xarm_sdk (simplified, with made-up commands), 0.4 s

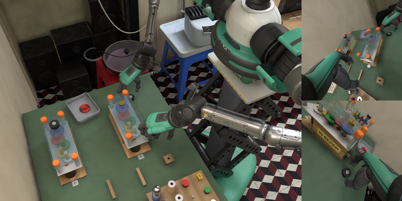R 381 -235 40, 0 1 -100, 98 18 1, 51, tips 15 14 124, 24 80 125, 7 80 125, -10 40 66, -21 39 60. L 419 134 236, -1 0 -100, -77 64 1, 59, tips 15 -10 125, 24 -84 125, 7 -84 126, -10 -40 66, -22 -40 59. Base. Camera 664 627 1085, -26 -58 -77, -91 41 0
right.set_servo_cartesian([381.1, -235.3, 39.9, 179.6, -0.6, 100.5])
right.set_gripper_position(452)
right.move_thumb(15.1, 13.7, 124.1)
right.move_index(23.5, 79.8, 125.3)
right.move_middle(6.7, 79.8, 125.3)
right.move_ring(-9.6, 40.0, 65.8)
right.move_little(-20.9, 38.9, 59.7)
left.set_servo_cartesian([418.7, 133.7, 236.3, 179.6, -0.2, -129.6])
left.set_gripper_position(525)
left.move_thumb(14.5, -9.7, 124.6)
left.move_index(23.6, -84.0, 125.4)
left.move_middle(6.5, -84.1, 125.5)
left.move_ring(-10.2, -40.3, 65.7)
left.move_little(-21.6, -39.6, 59.3)
base.move(0.0, 0.0, 0.0)

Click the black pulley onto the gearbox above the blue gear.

right.set_servo_cartesian([383.0, -235.8, 16.2, 179.7, -0.6, 100.5])
right.set_gripper_position(341)
right.move_thumb(15.1, 21.7, 124.2)
right.move_index(23.5, 71.8, 125.3)
right.move_middle(6.7, 71.8, 125.3)
right.move_little(-20.7, 38.8, 59.8)
left.set_servo_cartesian([418.9, 133.6, 236.2, 179.6, -0.2, -129.6])
left.set_gripper_position(527)
left.move_thumb(14.6, -9.6, 124.6)
left.move_index(23.6, -84.2, 125.4)
left.move_middle(6.5, -84.3, 125.5)
left.move_ring(-10.2, -40.2, 65.4)
left.move_little(-21.3, -39.6, 58.6)
